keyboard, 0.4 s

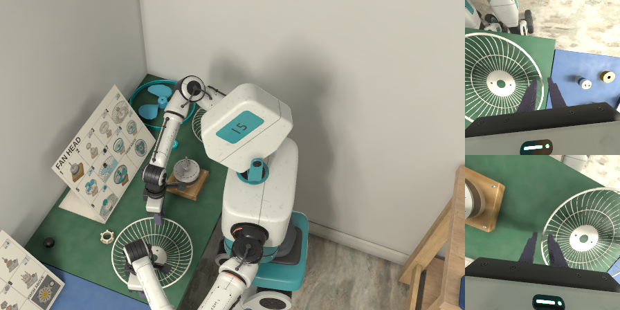R -183 1572 935, 0 100 0, -9 0 -100, 28. L -208 1571 667, 0 100 0, -9 0 -100, 28. Base. Camera 1622, 4 79 61, 100 -5 0

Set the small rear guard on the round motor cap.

R> x27 L> x28
